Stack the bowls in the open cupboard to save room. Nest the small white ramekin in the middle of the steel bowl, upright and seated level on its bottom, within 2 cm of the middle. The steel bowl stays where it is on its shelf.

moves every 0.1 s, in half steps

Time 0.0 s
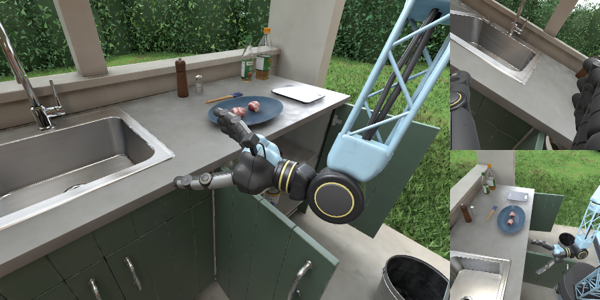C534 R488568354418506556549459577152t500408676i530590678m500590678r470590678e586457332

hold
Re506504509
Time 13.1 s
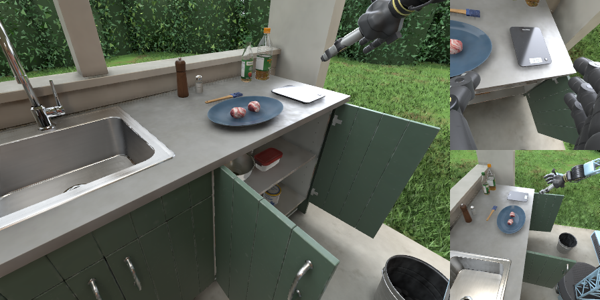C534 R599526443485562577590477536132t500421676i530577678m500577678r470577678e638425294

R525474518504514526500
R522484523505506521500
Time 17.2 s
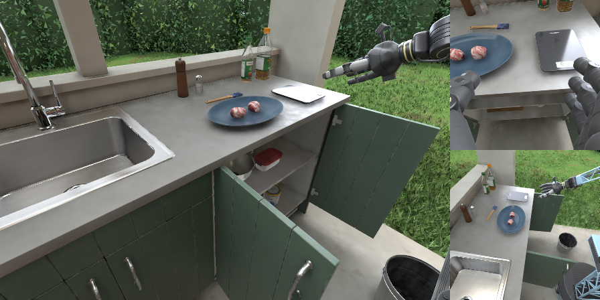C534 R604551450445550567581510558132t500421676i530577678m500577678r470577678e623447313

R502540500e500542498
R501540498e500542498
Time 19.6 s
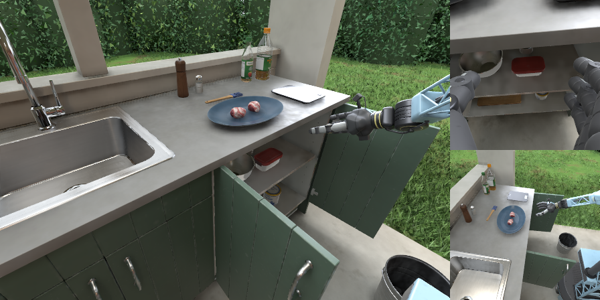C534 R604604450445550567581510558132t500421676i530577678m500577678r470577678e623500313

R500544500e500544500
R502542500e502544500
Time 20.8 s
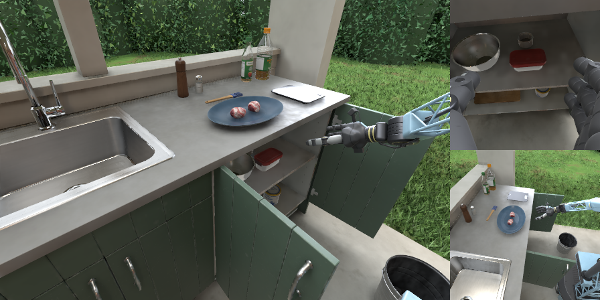C534 R604617450445550567581510558132t500421676i530577678m500577678r470577678e623514312

R502542500e500542500
R500552500e501548504
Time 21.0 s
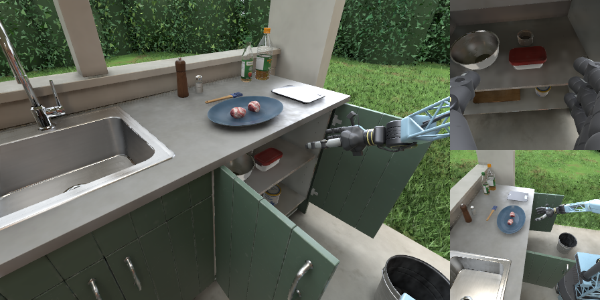C534 R604621450445550567581510558132t500421676i530577678m500577678r470577678e623518312

R500556500e500548506
R500550500e499546504
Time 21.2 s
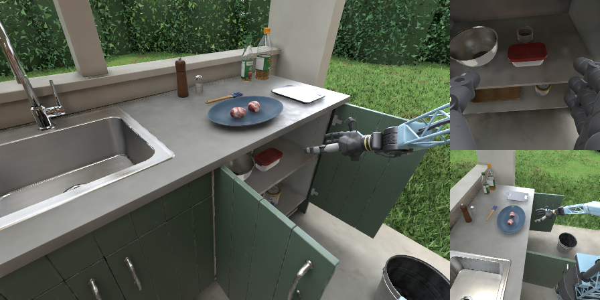C534 R604626450445550567581510558132t500421676i530577678m500577678r470577678e623524313

R500542498e500544500
R501542498e500544500
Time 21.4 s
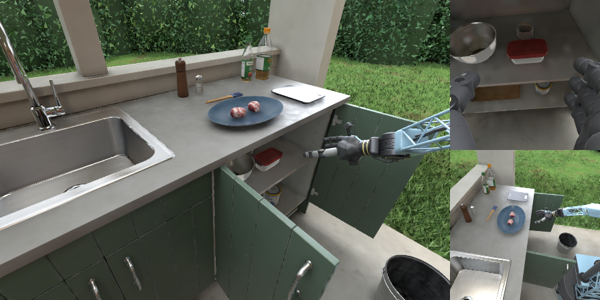C534 R604632450445550567581510558132t500421676i530577678m500577678r470577678e623528313

R500544500e500544500
R500544500e500544500
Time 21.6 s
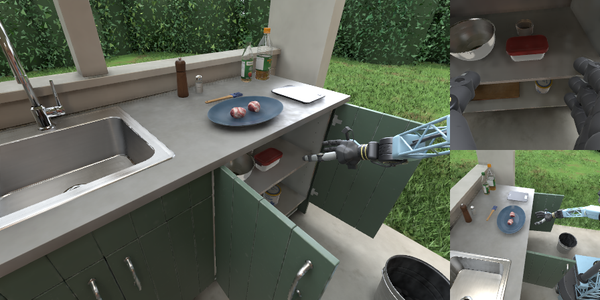C534 R604637450445550567581510558132t500421676i530577678m500577678r470577678e623533313

R500542500e500544500
R502540500e500542500
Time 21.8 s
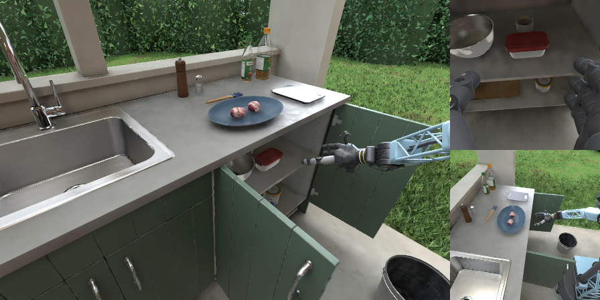C534 R604641450445550567581510558132t500421676i530577678m500577678r470577678e623537313

R500538500e501540498
R500530500e500538494
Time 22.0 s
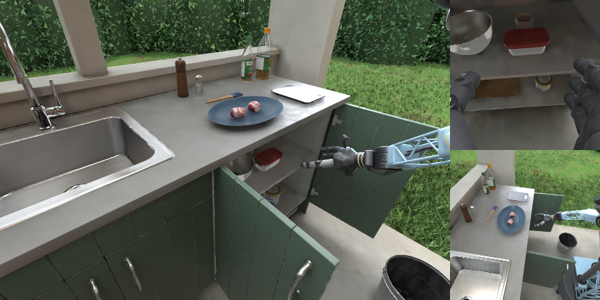C534 R604645450445550567581510558132t500421676i530577678m500577678r470577678e623542313

R500518500e500526494
hold
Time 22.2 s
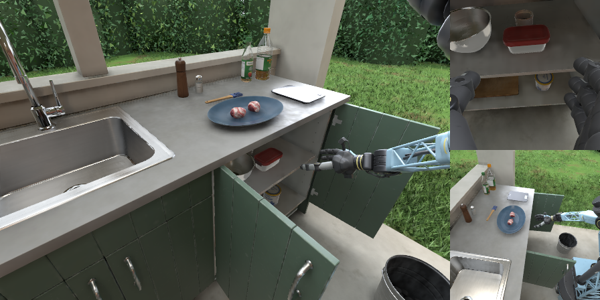C534 R604647450445550567581510558132t500421676i530577678m500577678r470577678e623545312

hold
hold
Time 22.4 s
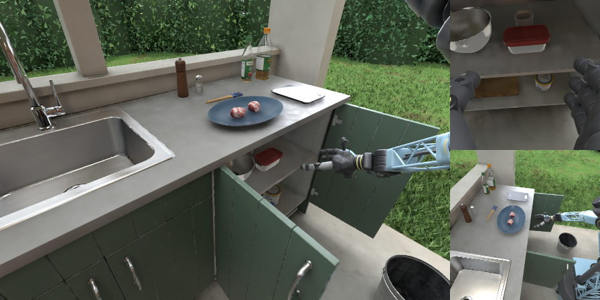C534 R604647450445550567581510558132t500421676i530577678m500577678r470577678e623545312

hold
R499500502
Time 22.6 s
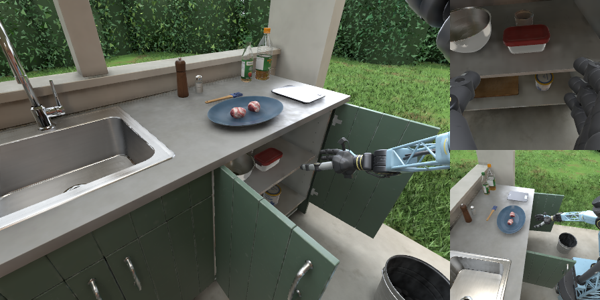C534 R604648450445550567581510558132t500421676i530577678m500577678r470577678e623545312

R486502516501500498500
R467504533503500495500
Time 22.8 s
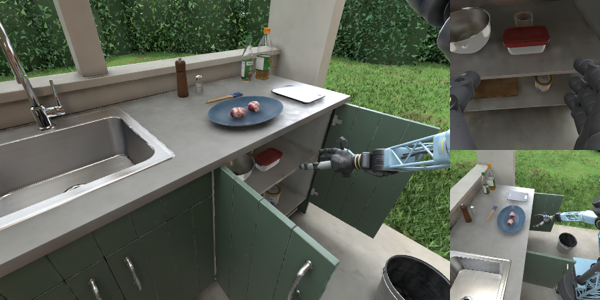C534 R602648452446550568581509558132t500421676i530577678m500577678r470577678e623545313

R447508553505500495500
R439510569505500495500
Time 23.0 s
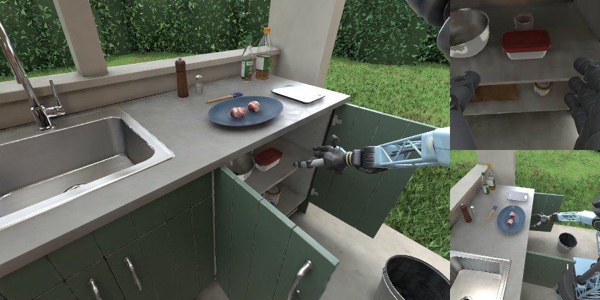C534 R598648457447550568581507558132t500421676i530577678m500577678r470577678e621547316

R435514576507498496500e464538554
R435512578507496496500e463542557
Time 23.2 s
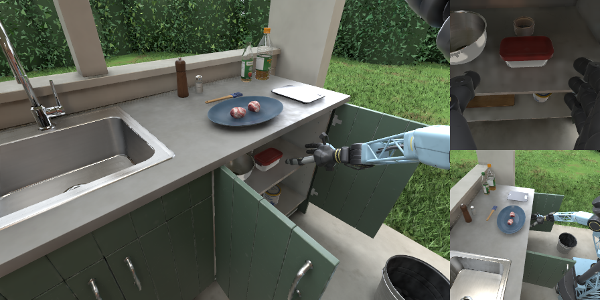C534 R590650467447549569580504560132t500421676i530577678m500577678r470577678e617551321

R436510580509496496500e467546556
R438512582510496498500e471550557
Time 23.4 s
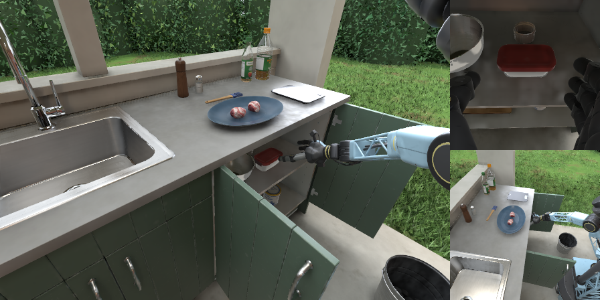C534 R583651476446549569579501561132t500421676i530577678m500577678r470577678e614556328

R438514582510496498500e472552559
R440514579509496496500e471554557
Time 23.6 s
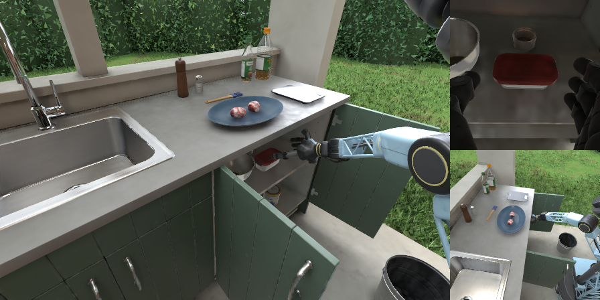C534 R579652482446548569578499562132t500421676i530577678m500577678r470577678e611561334

R437512578511496495500e471556555
R439514577511496495500e470560553
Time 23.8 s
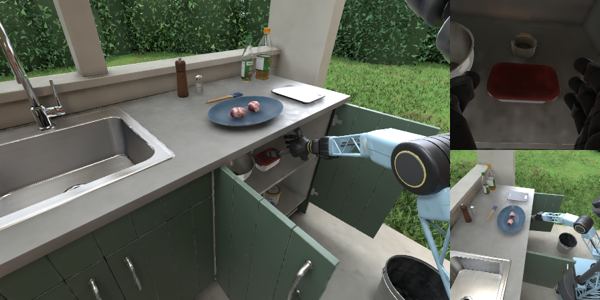C534 R570654492445546570577494564132t500421676i530577678m500577678r470577678e608567340

R439514575511496495500e470562551
R442516571511496495500e471564549
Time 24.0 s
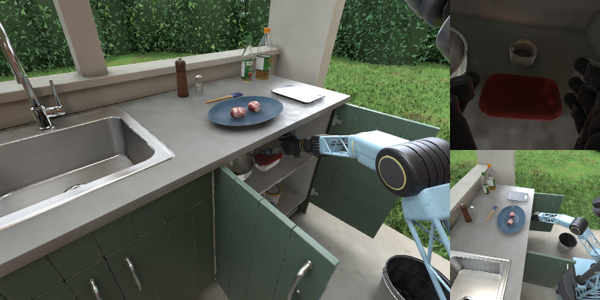C534 R564655500445545570575490565132t500421676i530577678m500577678r470577678e605574345

R443516566511498493500
R444518564509498494500
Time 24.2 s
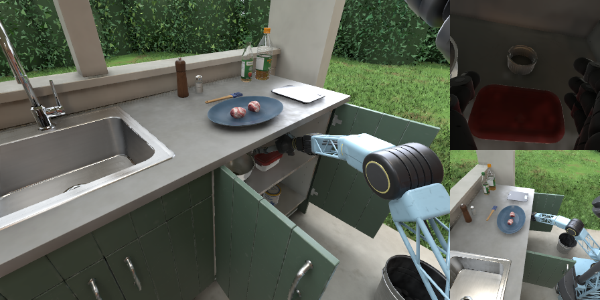C534 R560657505445545571574487566132t500421676i530577678m500577678r470577678e602580350

R443520560509498494500
R447526559509500494500
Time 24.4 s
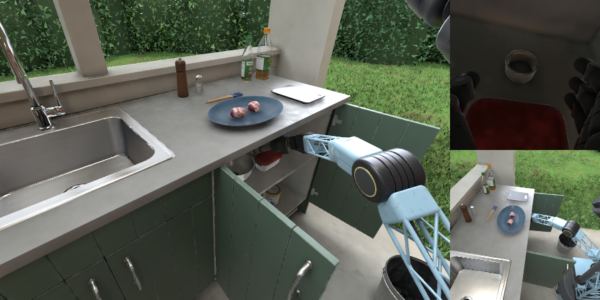C534 R554659512445544571573484566132t500421676i530577678m500577678r470577678e599588354

R446530555507502494500e466576536
R451534550507502494500e467576531
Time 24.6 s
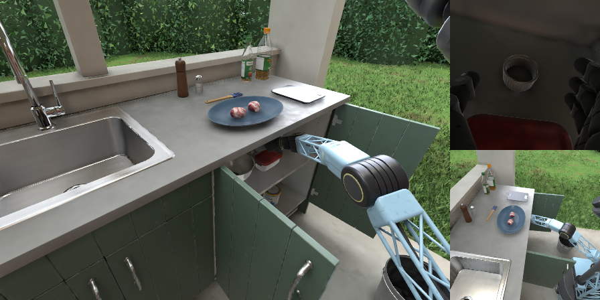C534 R547663519447544572573480566132t500421676i530577678m500577678r470577678e596595358

R458530539
R470520528505502497500
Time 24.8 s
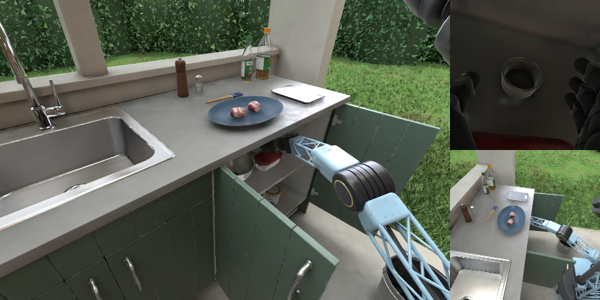C534 R543666523448544573573478565132t500421676i530577678m500577678r470577678e593603361

R484510517
hold
